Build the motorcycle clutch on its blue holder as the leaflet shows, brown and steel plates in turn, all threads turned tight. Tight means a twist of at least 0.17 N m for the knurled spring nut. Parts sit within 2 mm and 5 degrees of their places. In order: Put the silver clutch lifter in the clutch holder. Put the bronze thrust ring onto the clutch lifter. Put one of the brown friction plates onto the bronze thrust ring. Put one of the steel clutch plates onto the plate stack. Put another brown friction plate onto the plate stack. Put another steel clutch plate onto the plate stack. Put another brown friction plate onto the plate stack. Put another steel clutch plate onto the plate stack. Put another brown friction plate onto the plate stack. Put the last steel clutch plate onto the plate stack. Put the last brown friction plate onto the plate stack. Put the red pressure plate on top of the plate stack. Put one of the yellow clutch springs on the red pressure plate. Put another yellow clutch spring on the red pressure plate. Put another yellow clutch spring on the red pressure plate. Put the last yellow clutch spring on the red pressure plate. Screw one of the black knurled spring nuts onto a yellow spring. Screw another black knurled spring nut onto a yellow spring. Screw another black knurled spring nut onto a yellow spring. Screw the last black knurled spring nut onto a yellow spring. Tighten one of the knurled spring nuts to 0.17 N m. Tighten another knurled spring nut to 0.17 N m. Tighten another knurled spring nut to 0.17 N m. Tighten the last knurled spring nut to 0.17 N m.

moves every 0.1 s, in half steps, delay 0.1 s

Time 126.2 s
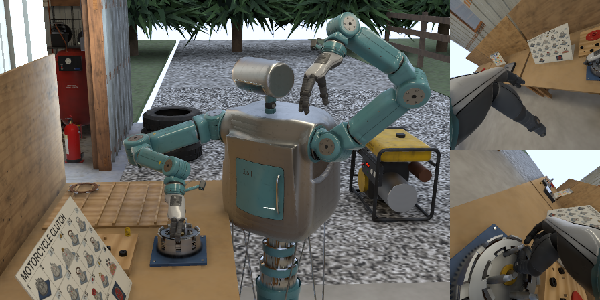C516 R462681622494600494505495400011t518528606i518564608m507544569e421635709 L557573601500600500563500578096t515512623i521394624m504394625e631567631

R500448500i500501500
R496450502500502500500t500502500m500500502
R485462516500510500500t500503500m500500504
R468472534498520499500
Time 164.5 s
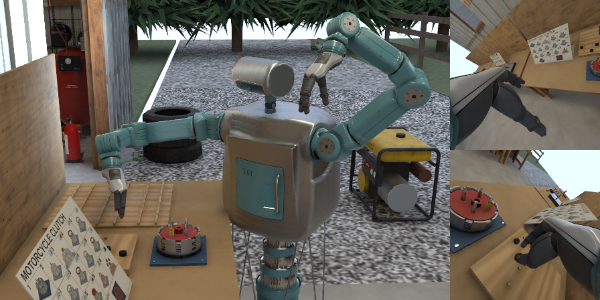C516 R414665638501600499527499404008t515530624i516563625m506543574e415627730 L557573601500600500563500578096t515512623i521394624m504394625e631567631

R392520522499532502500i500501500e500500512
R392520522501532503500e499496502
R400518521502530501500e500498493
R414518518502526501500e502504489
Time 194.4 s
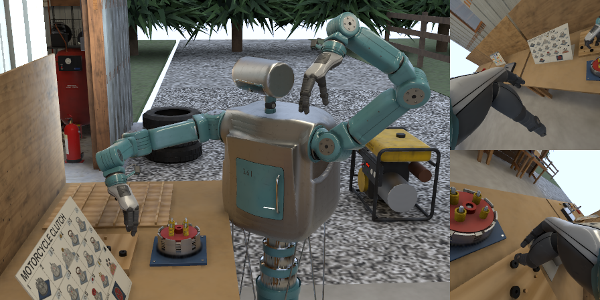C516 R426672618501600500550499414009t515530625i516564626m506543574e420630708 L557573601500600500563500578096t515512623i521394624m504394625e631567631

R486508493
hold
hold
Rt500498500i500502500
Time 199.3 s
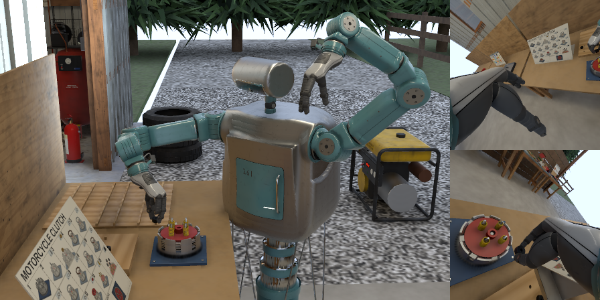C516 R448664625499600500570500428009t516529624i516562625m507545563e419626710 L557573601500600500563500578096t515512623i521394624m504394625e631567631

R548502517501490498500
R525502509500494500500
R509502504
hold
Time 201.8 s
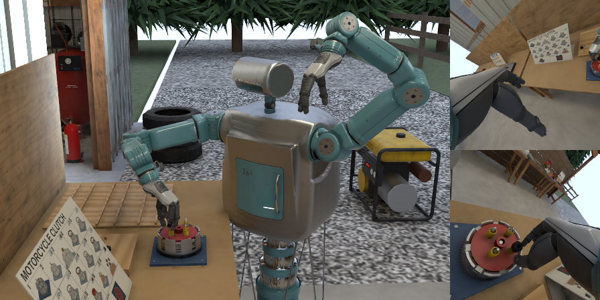C516 R456670625501600500574499433014t515526624i516566625m507545563e420630708 L557573601500600500563500578096t515512623i521394624m504394625e631567631

R525500524t502504500
R526500526t506506500
R502500533
R474498536t506510499
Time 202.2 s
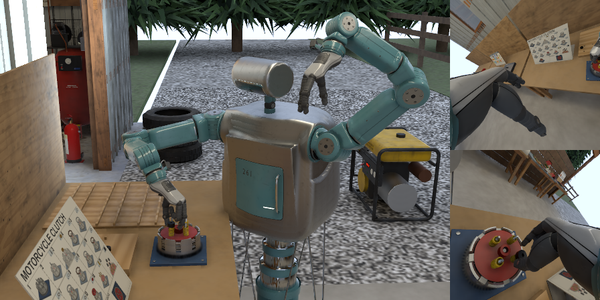C516 R460670628500600500574500433021t512520625i516568625m507544569e420630710 L557573601500600500563500578096t515512623i521394624m504394625e631567631

R466500516t502503499m500500502
R473500490t499499500
R475500476i499499500m500500503
R474502474i499497500
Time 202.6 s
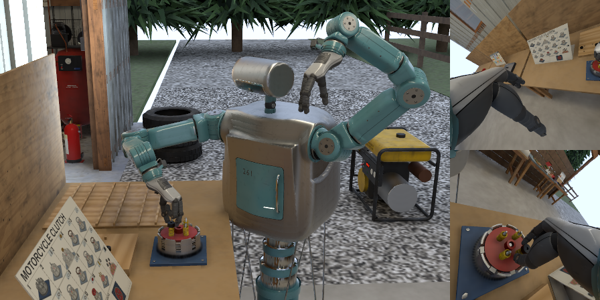C516 R456670632501600500574499433014t517528624i516571625m507544570e418631714 L557573602500600500563500578096t515512623i521394624m504394625e631567631

R498502467i499494500
R528500465i500494500e514492461
R536498485i500498500m500500501
R527498510m500500502
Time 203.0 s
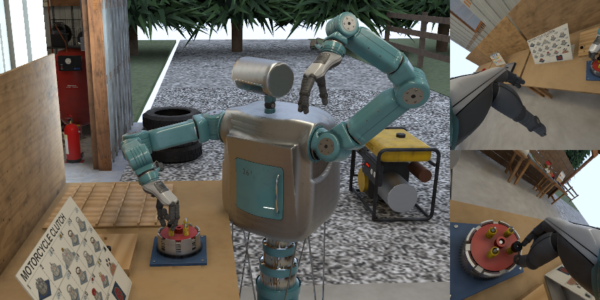C516 R456670625501600500574499433014t516526624i515567626m507543572e420630708 L557573601500600500563500578096t515512623i521394624m504394625e631567631

R525500524i500501500
R526500526t505505500
R502500533t506508500
R474500536t505509499
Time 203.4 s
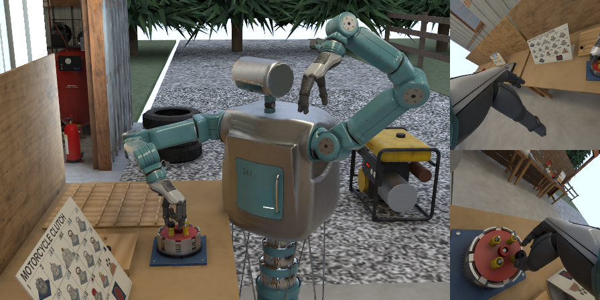C516 R460670628500600500574500433021t512520625i515568626m507543574e420630710 L557573601500600500563500578096t515512623i521394624m504394625e631567631

R466500516t501504499
R473502490t499500500
R476502475t499498500
R474502474
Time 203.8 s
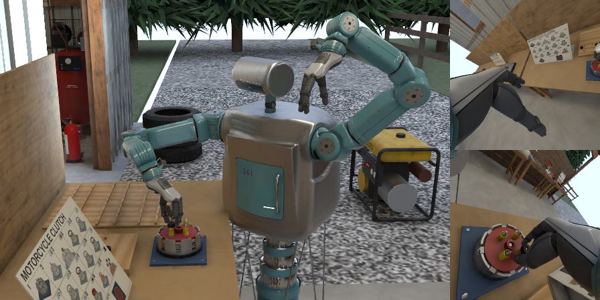C516 R456670632501600500574499433014t516528624i516571626m507543574e418630714 L557573602500600500563500578096t515512623i521394624m504394625e631567631

R496500469i500495499
R528500465i500494498
R537500484i500498499e506492480
R528500511i500501500
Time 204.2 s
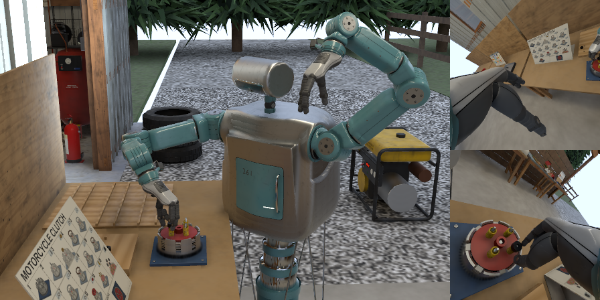C516 R456670625501600500574499433014t515526624i515567625m507543574e420631708 L557573601500600500563500578096t515512623i521394624m504394625e631567631

R524500525
R526500526t505505500
R502500533t507508499
R474500536t505509499
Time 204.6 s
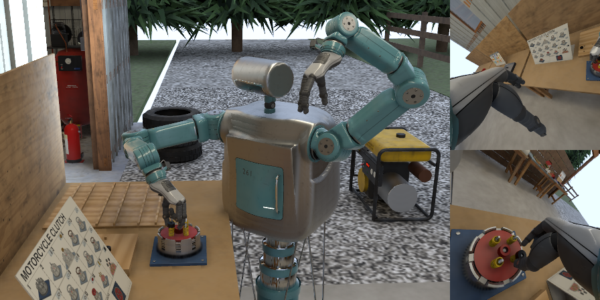C516 R460670628500600500574500433021t512520625i515568625m507543574e419630710 L557573601500600500563500578096t515512623i521394624m504394625e631567631

R466500516t501504499
R473500490t499500500
R476500475t499498500
R474502474t499498501i499496500
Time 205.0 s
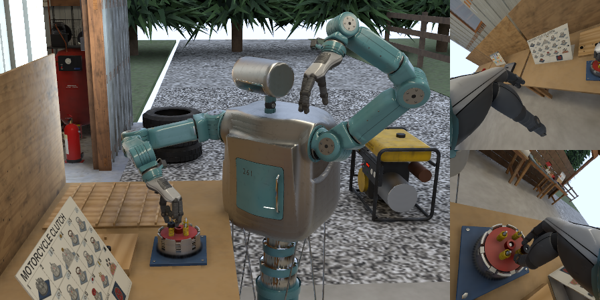C516 R456670632501600500574499433015t516528624i516571626m507543574e418630714 L557573602500600500563500578096t515512623i521394624m504394625e631567631

R496502469i499494499
R528500465i500494499
R537498484i500498500
R528500511i500501500
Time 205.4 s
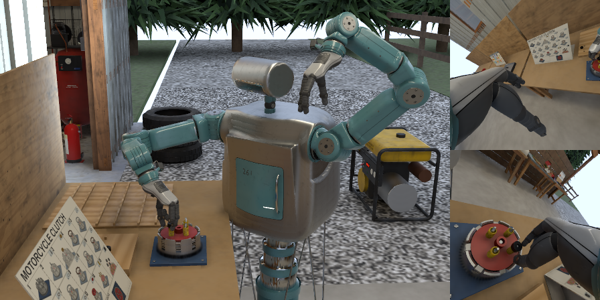C516 R456670625501600500574499433015t516526625i515567625m507543574e420630708 L557573601500600500563500578096t515512623i521394624m504394625e631567631

R524500525
R526500526t505506499e492496519
R502500533t507508499e489492528
R474500536t505509498
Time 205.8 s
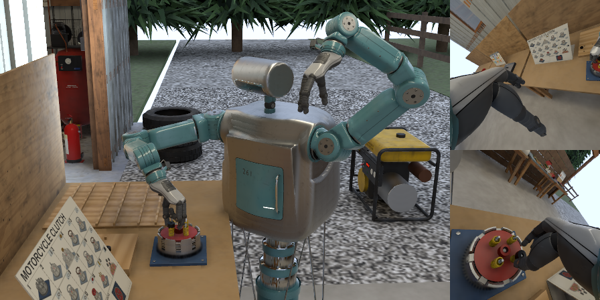C516 R460670628500600500574500433021t512520625i515568625m507543574e420630710 L557573601500600500563500578096t515512623i521394624m504394625e631567631

R466500516t502503499
R473500490t499499500
R476500475
R470502476i500496500
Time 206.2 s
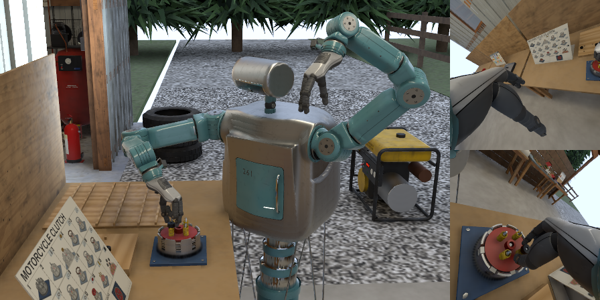C516 R456670632501600500574499433015t517528624i515571626m507544574e418630714 L557573602500600500563500578096t515512623i521394624m504394625e631567631

R477502487i500494499
Ri500494499
Ri500494499
hold
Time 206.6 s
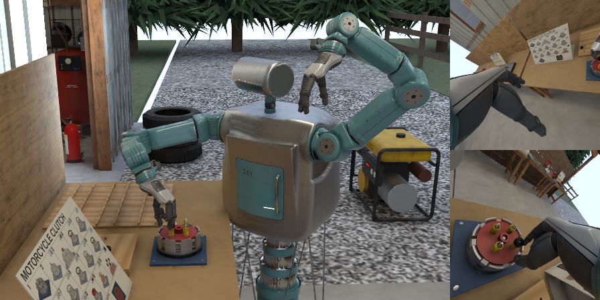C516 R452670628501600500574499433015t515526624i515570626m507543574e419630712 L557573601500600500563500578096t515512623i521394624m504394625e631567631

R502500497
R519500482i501495499
R537500469
R536498485i501500500
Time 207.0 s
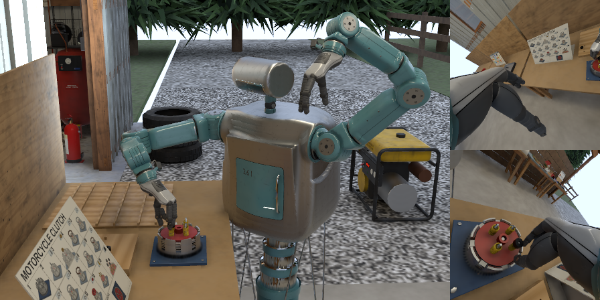C516 R454670627501600500574499433013t515526624i515566625m507543574e419630710 L557573601500600500563500578096t515512623i521394624m504394625e631567631

R526498512i500503500
R526500526i500503501
R526500526t505505500
R502500533t507508500
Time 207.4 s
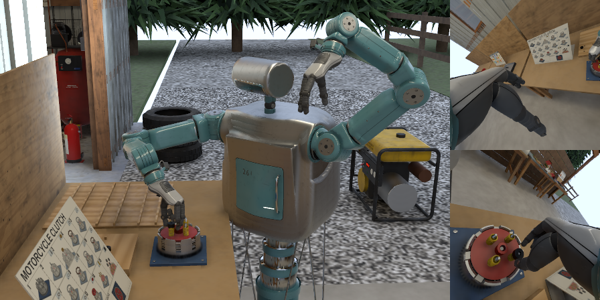C516 R459670627500600500574500433020t510520624i516567625m507543574e420630709 L557573601500600500563500578096t515512623i521394624m504394625e631567631

R473500535t505509499e485494541
R464500515t501503500
R473500490t499499500
R476500475
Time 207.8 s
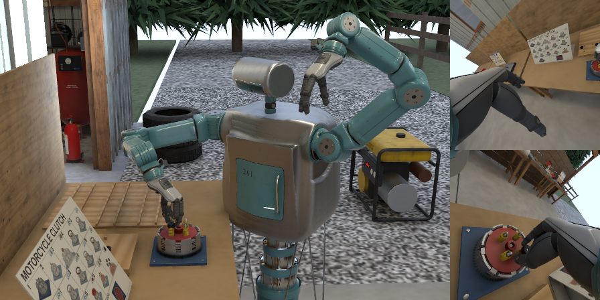C516 R457670633501600500574499433013t517528624i516569626m507543574e418629715 L557573601500600500563500578096t515512623i521394624m504394625e631567631

R474500474i499496499
R498500467
R528500465i499494499
R536500485i500498500
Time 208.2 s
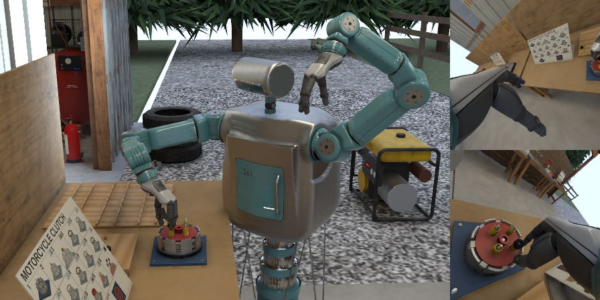C516 R454670627501600500574499433015t516526624i515568626m507543574e419630710 L557573601500600500563500578096t515512623i521394624m504394625e631567631

R527500510i500501500
R525500524i500501500
R526500526t505505500
R502500533t506508499
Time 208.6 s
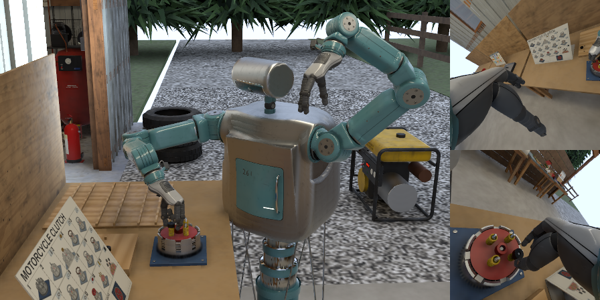C516 R459670627500600500574500433021t510520625i515568625m507543574e420630709 L557573601500600500563500578096t515512623i521394624m504394625e630567631

R474500536t505509499
R466500516t501503499
R473502490t499500500e501492496
R475502476t499498501
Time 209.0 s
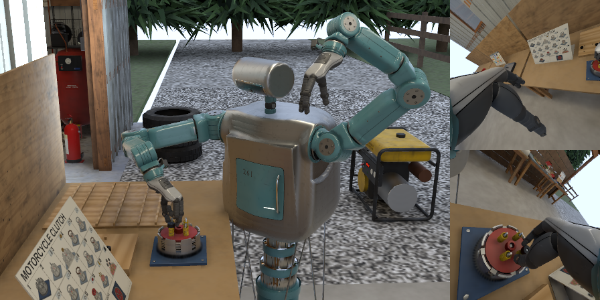C516 R457670633501600500574499433014t516528624i515569626m507543574e418630715 L557573601500600500563500578096t515512623i521394624m504394625e631567631

R473500472t499498500
R498502467i500494499
R528500465
R536500485i500498500
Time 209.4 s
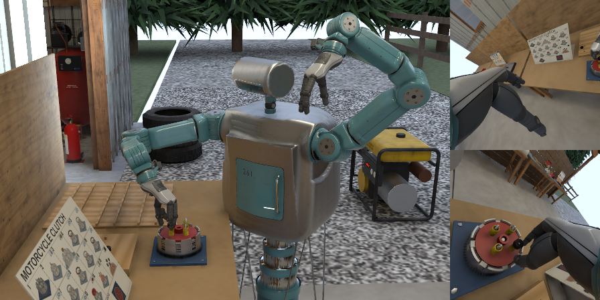C516 R454670627501600500574499433015t515526624i515569625m507543574e419629710 L557573601500600500563500578096t515512623i521394624m504394625e631567631

R528500511i500501500
R525500524t502503500i500501500
R526500526t505505500
R502500533t507508500
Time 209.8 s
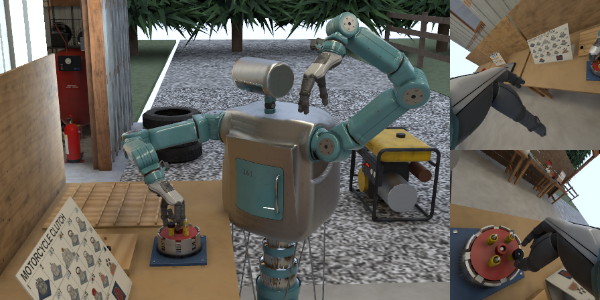C516 R459670627500600500574500433021t510520624i515568625m507543574e420630709 L557573601500600500563500578096t515512623i521394624m504394625e631567631

R474500536t506510499
R464500515t502504500
R473500490t499500500
R476502475t498498500
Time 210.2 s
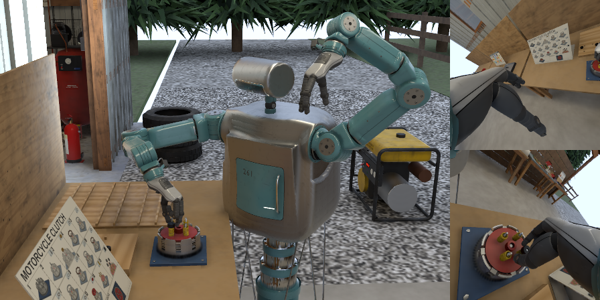C516 R457670633501600500574499433013t517528624i515569625m507543574e418630715 L557573601500600500563500578096t515512623i521394624m504394625e631567631

R474502474i499496499
R496502469i500494499e509492472
R528500465
R537498484i500498500
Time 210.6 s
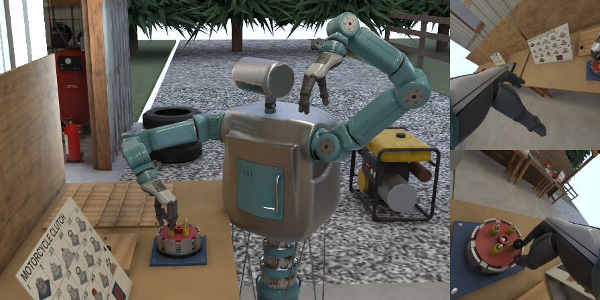C516 R454670627501600500574499433015t515526624i515568625m507543574e419630710 L557573601500600500563500578096t515512623i521394624m504394625e631567631

R528500511i500501500
R525500524
R526500526t505505500
R502500533t507508500
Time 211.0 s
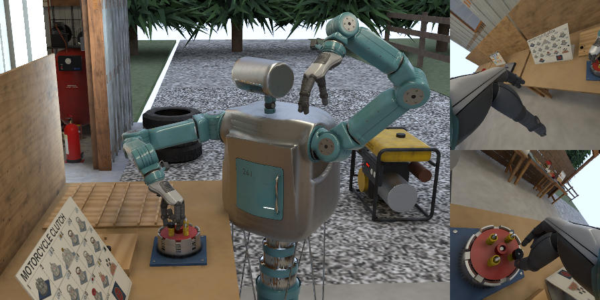C516 R459670627500600500574500433021t510520625i515568625m507543574e420629709 L557573601500600500563500578096t515512623i521394624m504394625e631567631

R474500536t506510499
R465502517t502504499
R473500490t499500500
R476500475t498498500
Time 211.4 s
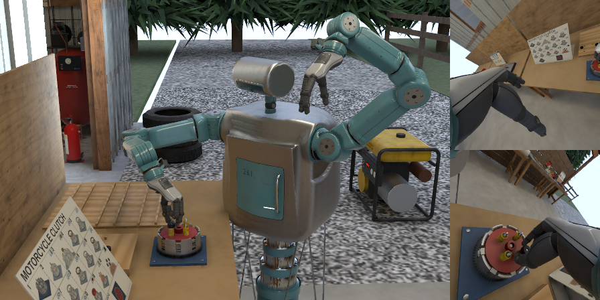C516 R457670633501600500574499433013t517528624i515569625m507543574e418630715 L557573601500600500563500578096t515512623i521394624m504394625e631567631

R475502472i499496500
R496502469i499494500
R528500465t500499500i500494499e513492463
R536498485i500498500
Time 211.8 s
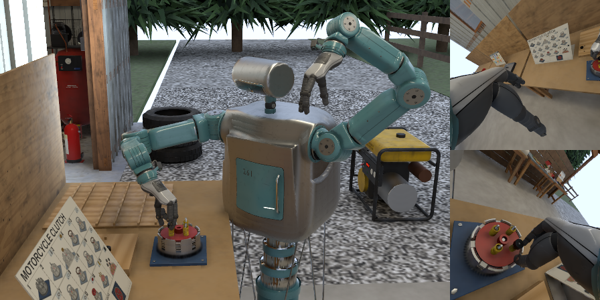C516 R454670627501600500574499433015t515526624i515569626m507543574e420630710 L557573601500600500563500578096t515512623i521394624m504394625e631567631

R528500511i500501500
R525500524t502503500
R526500526t505505500
R502500533t507508500
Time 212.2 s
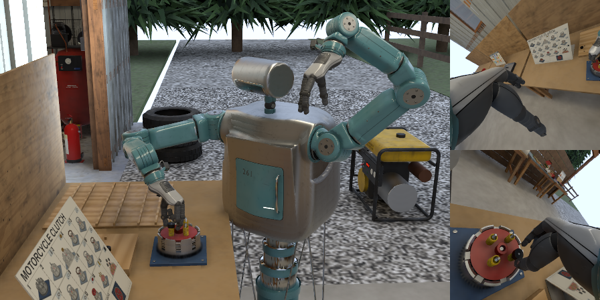C516 R459670627500600500574500433021t510520625i515568625m507543574e420629709 L557573601500600500563500578096t515512623i521394624m504394625e631567631

R474500536t506510499
R465502517t501504500
R473502490t499500500
R476500475t498498500
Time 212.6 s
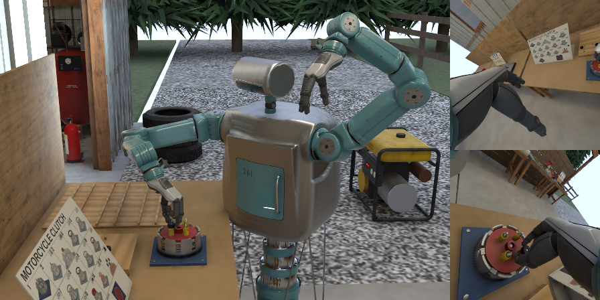C516 R457670633501600500574499433013t517528624i515569626m507543574e418630715 L557573601500600500563500578096t515512623i521394624m504394625e631567631

R470500476i500496499
R476500486i500494499
Ri501494499
R500500500i500494499
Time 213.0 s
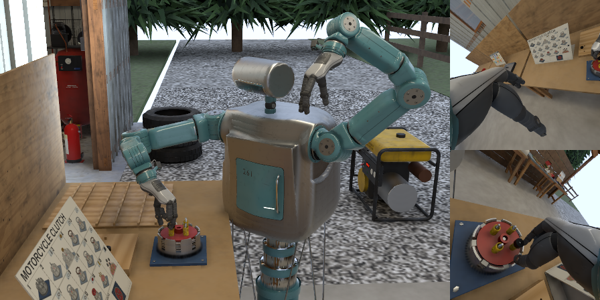C516 R452670628501600500574499433016t515526624i515571626m507543574e419630712 L557573601500600500563500578096t515512623i521394624m504394625e631567631

hold
R504500498i500494499
R521500483
R537500469i501495499
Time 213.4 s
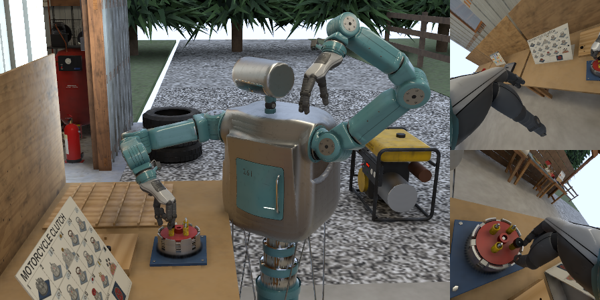C516 R452670628500600500574500433015t515526624i515568625m507543574e419630711 L557573601500600500563500578096t515512623i521394624m504394625e631567631

R536500485i500499500e506492480
R526500512i500503501
R524500525
R526500526t506505500
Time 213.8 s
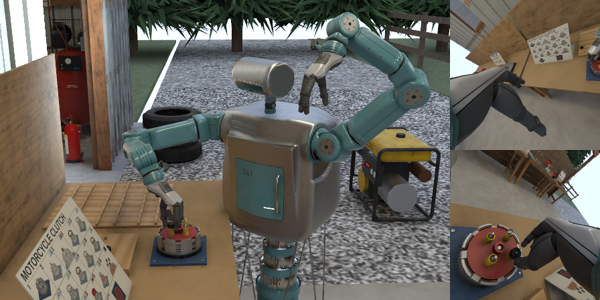C516 R458670625500600500574500433017t510522625i515565625m507543574e420629708 L557573601500600500563500578096t515512623i521394624m504394625e631567631

R504500534t509507500i500501500
R476500537t509509499
R466500516t503504499
R473500490t499500500
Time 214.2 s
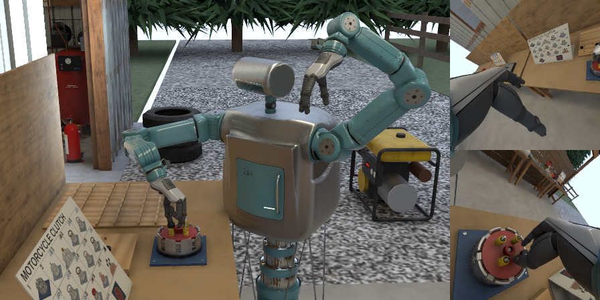C516 R458670632500600500574500433014t517526624i515567626m507543574e418629714 L558573601500600500563500578096t515512623i521394624m504394625e631567631

R475500476t498498500
R472500474t498498500
R494502487i499494499
R523500498
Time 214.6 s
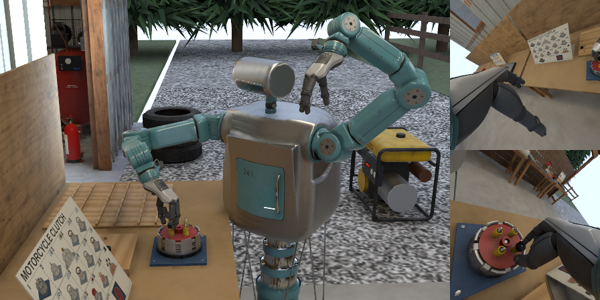C516 R454670629501600500574499433017t516526624i515572626m507543574e419630712 L558573601500600500563500578096t515512623i521394624m504394625e631567631

R527498503i500495499
hold
R500500500i501500500
Ri500502500
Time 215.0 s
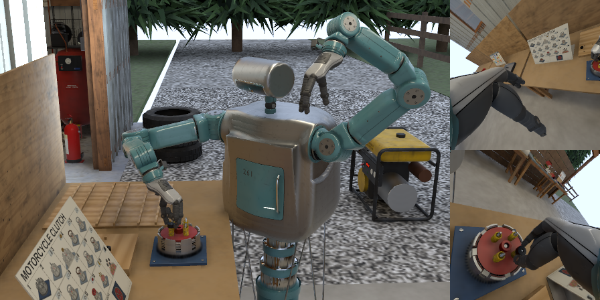C516 R457670629500600500574500433014t515526624i515566625m507543574e419630711 L558573601500600500563500578096t515512623i521394624m504394625e631567631

R500496500t500498500i500504500
R497480498500502500500
R489464498500506500500
R468470498500516500500e495476508
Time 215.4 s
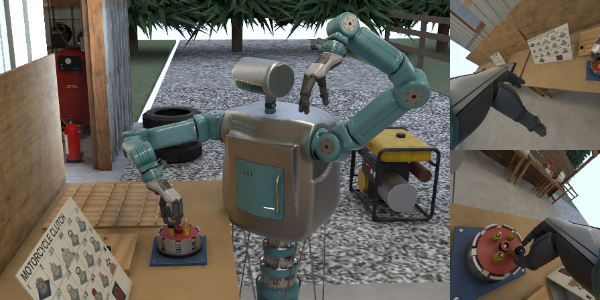C516 R457668629500600500574500432017t515524624i515569625m507543574e419629711 L557573601500600500563500578096t515512623i521394624m504394625e631567631

R446484495500526500500
R428492493500532500500
R419496492500536500500
R417500491500540500500
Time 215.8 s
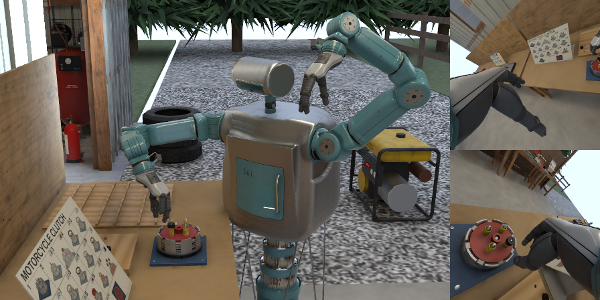C516 R446664628500600500562500421018t515524624i515570625m507543574e418626715 L557573601500600500563500578096t515512623i521394624m504394625e631567631

R417506491499540502500
R419514492499538502500
R419522492500538500500
R419532492500540500500
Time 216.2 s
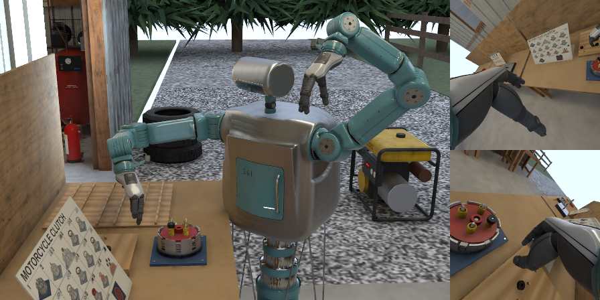C516 R429665626500600499537499407018t515524624i515570625m507543574e416625718 L557573601500600500563500578096t515512623i521394624m504394625e631567631

R419538492500540500500
R428540493502534501500e502506501
R441536495501528503500e501502498
R464520496499516502500
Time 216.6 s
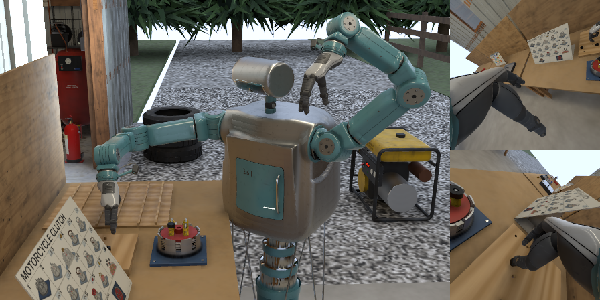C516 R412673624501600500510500400018t515524624i515570625m507543574e417627719 L557573601500600500563500578096t515512623i521394624m504394625e631567631

hold
R500500500
hold
R500504500
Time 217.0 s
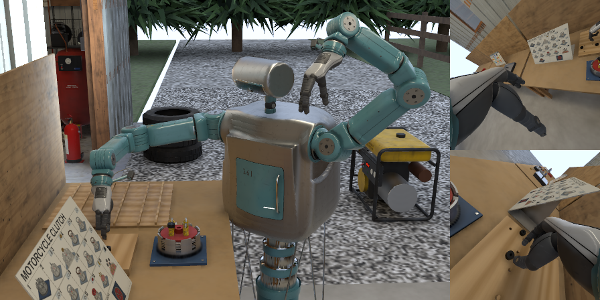C516 R408675624500600500503500400018t515524624i515570625m507543574e417628719 L557573601500600500563500578096t515512623i521394624m504394625e631567631

R501522498
R501542498
R501548498
R500542500
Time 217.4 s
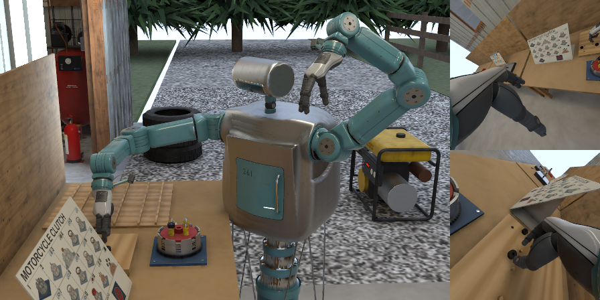C516 R408680624500600500503500400018t515524624i515570625m507543574e417630718 L557573601500600500563500578096t515512623i521394624m504394625e631567631

R500532500
R500522500
R500512500
hold
